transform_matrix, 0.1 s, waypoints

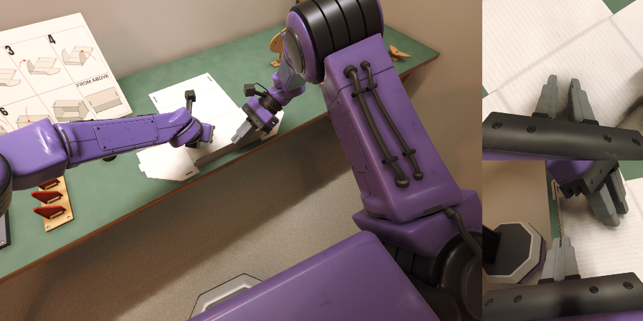R 505 -193 49, -10 76 -65, 99 14 1, 1. L 591 -119 19, 48 -36 -80, -60 -80 -1, 20. Camera 112 -28 579, 51 -23 -83, -41 -91 0
right matrix: -0.092 0.991 -0.099 0.505 0.641 0.135 0.756 -0.193 0.762 0.006 -0.647 0.049; gripper: 0.001
left matrix: 0.636 -0.601 0.484 0.591 -0.482 -0.799 -0.359 -0.119 0.603 -0.005 -0.798 0.019; gripper: 0.020

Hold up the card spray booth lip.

right matrix: -0.100 0.990 -0.102 0.505 0.637 0.142 0.757 -0.193 0.764 0.011 -0.645 0.047; gripper: 0.000
left matrix: 0.645 -0.604 0.467 0.577 -0.490 -0.797 -0.353 -0.092 0.586 -0.001 -0.811 0.046
